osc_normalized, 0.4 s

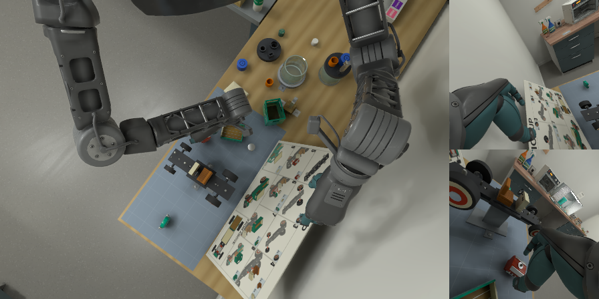R 260 -99 49, -17 -4 -98, 24 -97 0, 34, tips 15 13 124, 15 80 125, 6 44 74, -10 41 66. L 537 67 406, 0 0 -100, -82 57 0, 35, tips 15 -12 124, 15 -81 125, 7 -44 74, -10 -40 66. Base. Camera 492 -100 1040, -16 5 -99, 28 96 1

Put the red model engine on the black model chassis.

[-0.002, -0.002, -0.079, 0.000, 0.000, 0.000, 0.31, 0.000, 0.012, 0.000, 0.000, -0.018, 0.000, 0.000, 0.000, 0.000, 0.000, 0.000, 0.000, 0.000, 0.000, 0.000, 0.000, 0.000, 0.000, 0.26, 0.000, 0.000, 0.000, 0.000, 0.000, 0.000, 0.000, 0.000, 0.000, 0.000, 0.000, 0.000, 0.000, 0.000, 0.000]
